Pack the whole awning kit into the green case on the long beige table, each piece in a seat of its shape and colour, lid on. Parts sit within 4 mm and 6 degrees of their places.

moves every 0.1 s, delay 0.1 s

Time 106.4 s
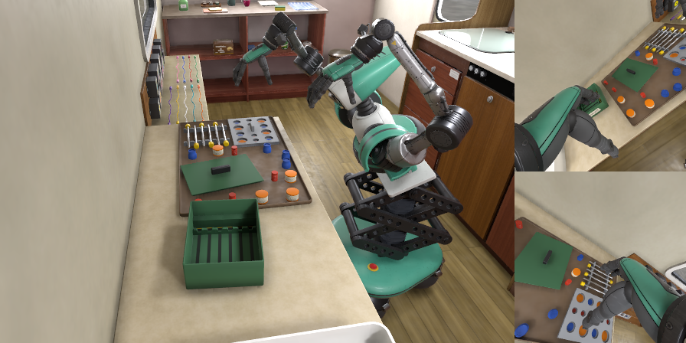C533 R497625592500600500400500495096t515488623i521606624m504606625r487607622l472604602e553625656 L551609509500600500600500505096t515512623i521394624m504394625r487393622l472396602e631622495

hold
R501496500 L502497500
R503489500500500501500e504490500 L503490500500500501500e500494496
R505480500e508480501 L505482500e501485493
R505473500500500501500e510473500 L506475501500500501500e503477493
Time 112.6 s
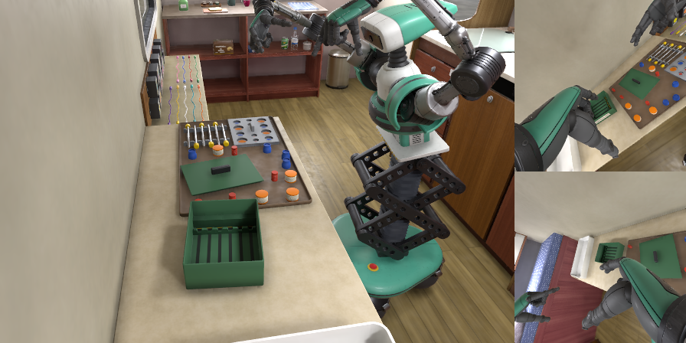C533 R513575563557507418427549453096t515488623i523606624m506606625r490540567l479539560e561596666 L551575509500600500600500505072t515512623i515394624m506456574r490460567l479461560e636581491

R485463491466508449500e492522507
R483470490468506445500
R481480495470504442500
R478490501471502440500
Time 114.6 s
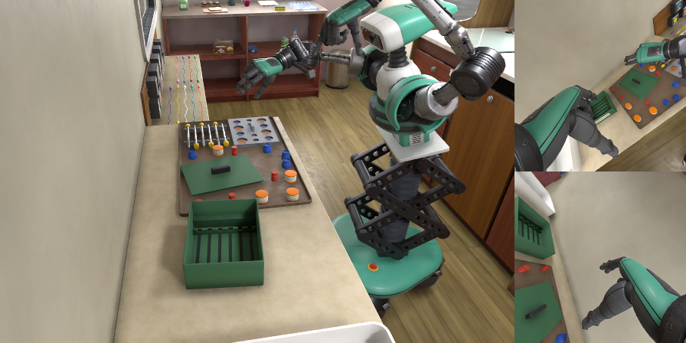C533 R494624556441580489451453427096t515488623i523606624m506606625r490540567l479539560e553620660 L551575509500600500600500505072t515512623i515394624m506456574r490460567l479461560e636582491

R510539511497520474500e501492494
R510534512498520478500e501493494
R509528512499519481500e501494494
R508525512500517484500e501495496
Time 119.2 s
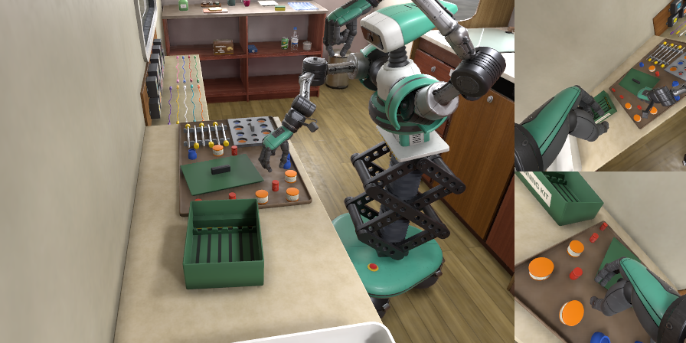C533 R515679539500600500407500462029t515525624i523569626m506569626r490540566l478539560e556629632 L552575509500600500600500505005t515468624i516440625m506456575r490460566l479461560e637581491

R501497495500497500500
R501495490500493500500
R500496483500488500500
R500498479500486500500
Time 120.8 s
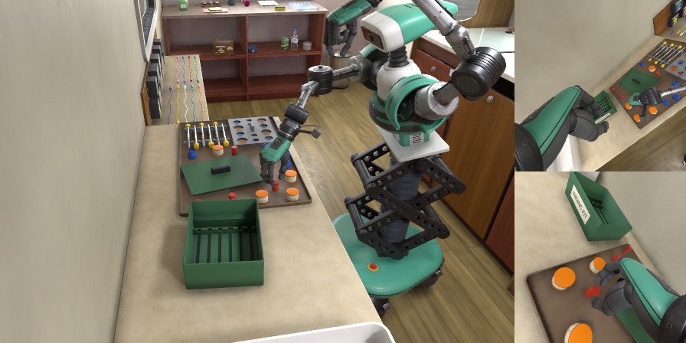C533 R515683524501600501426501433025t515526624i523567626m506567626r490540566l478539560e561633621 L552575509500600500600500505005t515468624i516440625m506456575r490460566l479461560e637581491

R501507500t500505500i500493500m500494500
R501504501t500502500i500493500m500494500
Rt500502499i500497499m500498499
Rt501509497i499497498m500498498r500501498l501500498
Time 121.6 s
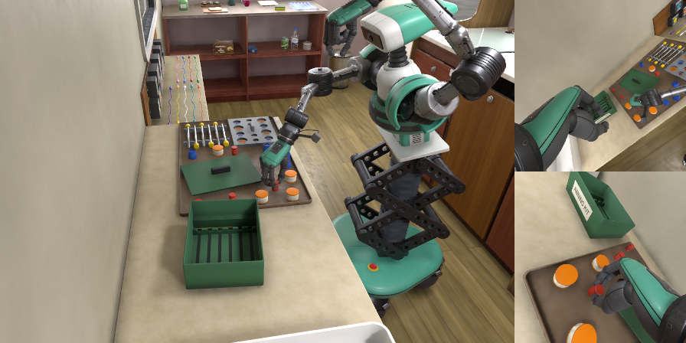C533 R515686524500600501426501433015t515531624i524560626m506562625r490540563l479539557e561635621 L552575509500600500600500505005t515468624i516440625m506456575r490460566l479461560e637581491

R500477500r500500497l500500498e498486501
R500462500r500500497l500500498e499479501
R499453503e499477503
R497457518500501500500r500501497l500501498e493478519 L501499501
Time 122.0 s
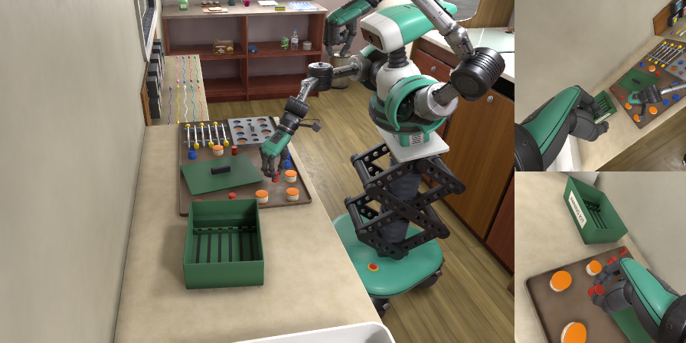C533 R515674524500600500426501433015t515532624i524560626m506562625r490540560l479539554e561630621 L551575509500600500600500505005t515468624i516440625m506456575r490460566l479461560e636582491

R494469535500503500500e486478535
R491483547500504500500e484483547
R491495553500504499500r500501499l500501498
R490500555500504499500
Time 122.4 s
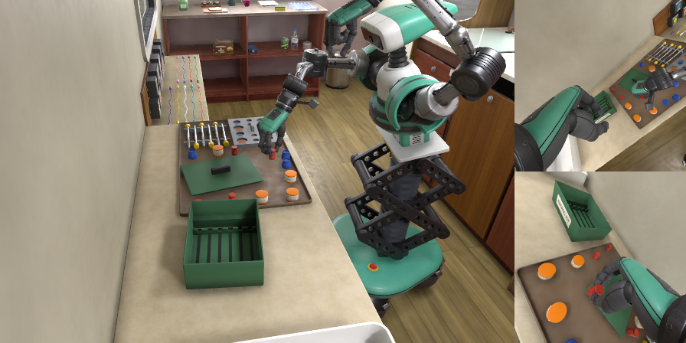C533 R512663540500600500423500436015t515532624i524560626m506562625r490541557l479540553e556621635 L552575509500600500600500505005t515468624i516440625m506456575r490460566l479461560e636582491

R490500555500505499500
R490500555501505500500i499492497r499501499
R490500555501505500500
R490501555501505499500
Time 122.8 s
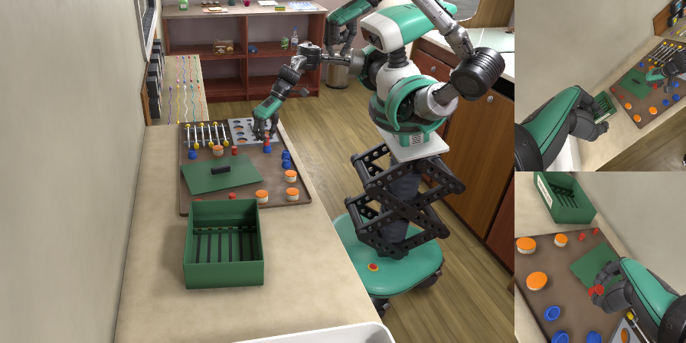C533 R508663560500600500419500441014t515532624i524560626m506562625r490542557l478541551e552622657 L552575509500600500600500505005t515468624i516440625m506456575r490460566l479461560e636582491

R490501555500504499500
R490500555500504499500e511501545
R490500554501505500500
R491499553501505500500
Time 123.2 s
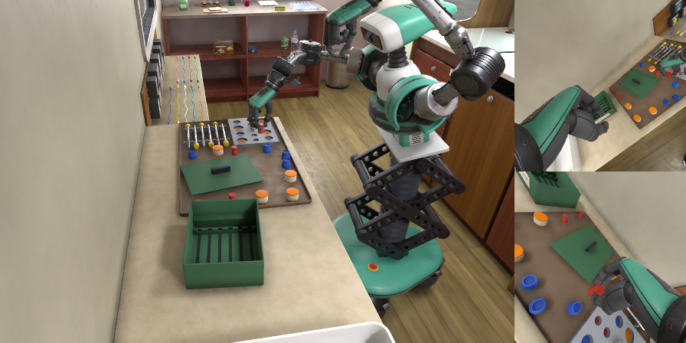C533 R503663587500600500415500448014t515531624i524560625m506562625r490542556l478541551e555624677 L552575509500600500600500505005t515468624i516440625m506456575r490460566l479461560e636582491

R491500554500504499500
R490500554500504499500e519502536
R490500554501505500500t502513496i498493498r500501499e520501533
R490499554501505500500e520500529
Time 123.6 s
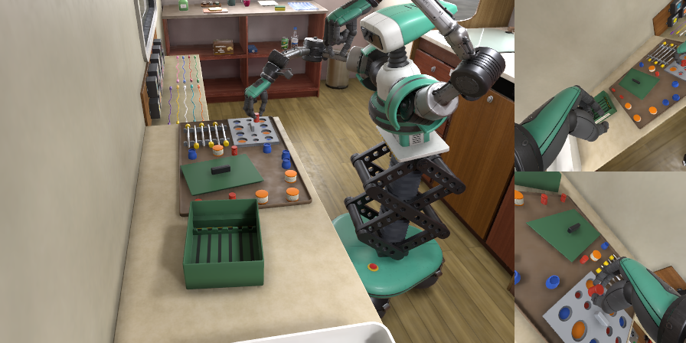C533 R499663611500600500411500454014t515531624i524560625m506562625r490542556l478541551e563625694 L552575509500600500600500505005t515468624i516440625m506456575r490460566l479461560e636582491

R491500553500504500500
R490502553500504500500
R491510550501505500500
R493525535
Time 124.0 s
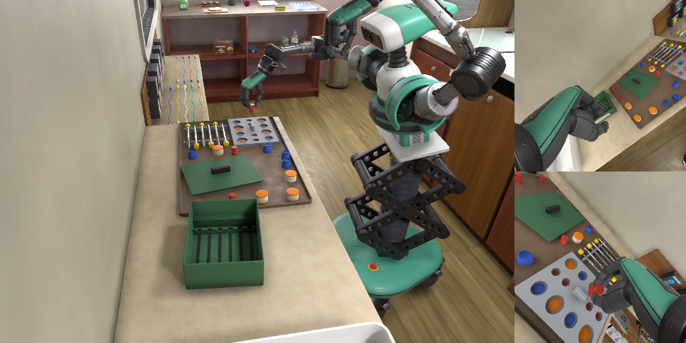C533 R495664634500600500408500460015t516531624i524560626m506562625r490543556l478541551e572626706 L552575509500600500600500505005t515468624i516440625m506456575r490460566l479461560e636582491

R497539518500502500500
R499537507e504510504
R500526501500500500500e501505501
R500513500
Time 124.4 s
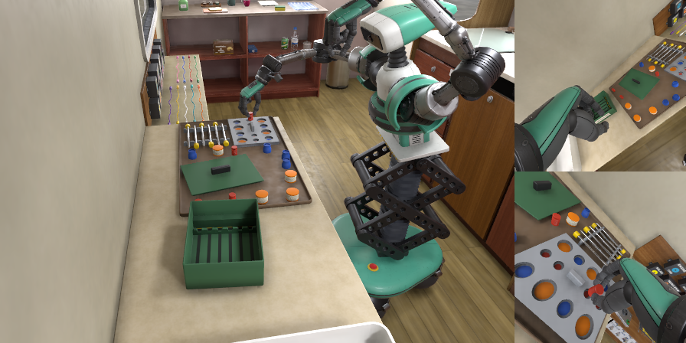C533 R493678642500600500407500462015t516531624i524560626m506562625r490543556l478541551e576631711 L552575509500600500600500505005t515468624i516440625m506456575r490460566l479461560e636582491

hold
hold
hold
R500502500
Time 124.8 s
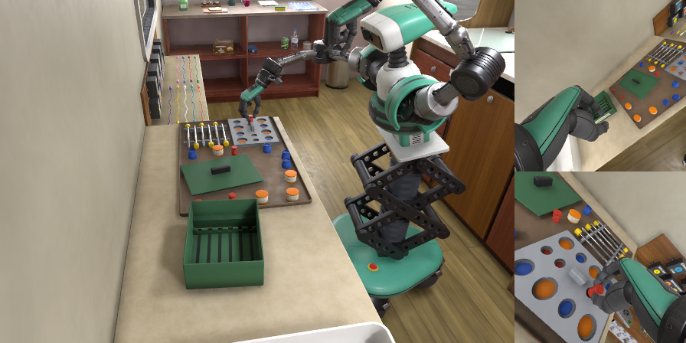C533 R493680642500600500407500462015t516531624i524560626m506562625r490543556l478541551e576632711 L552575509500600500600500505005t515468624i516440625m506456575r490460566l479461560e636582491

R499505501
R499507501
R500507500t502510497i499494498m500495498
R501506499t501503499i500498499m500498499
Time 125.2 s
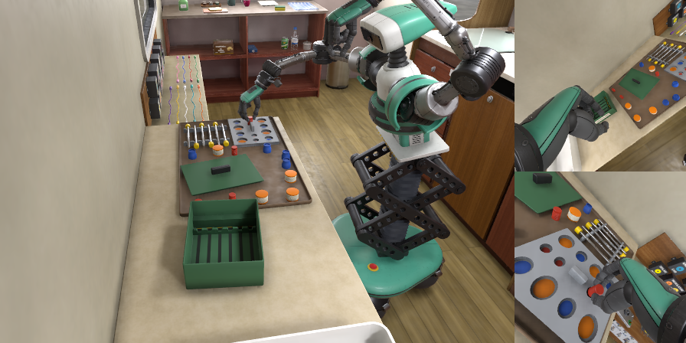C533 R493683642500600500407500462015t516531624i524560626m506562625r490543556l478541551e576633711 L552575509500600500600500505005t515468624i516440625m506456575r490460566l479461560e636582491

R501505499t500499500i500501500m500501500
R500504500m500502500
Rt500499500i500502500m500502500
R500501500t500498500i500503500m500502500
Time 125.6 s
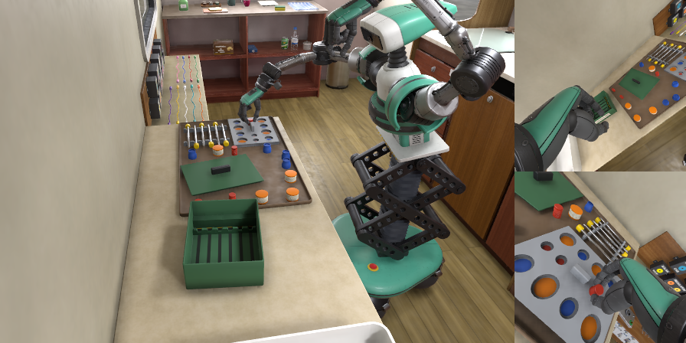C533 R493685642500600500407500462018t516530624i524562626m506564625r490543556l478541551e576634711 L552575509500600500600500505005t515468624i516440625m506456575r490460566l479461560e636582491

Rt500494500i500507500m500505500r500499501l500499501
Rt499495500m500505500r500499502l501498503
Rt499497500r500498506l501498505
R500498500r500499504
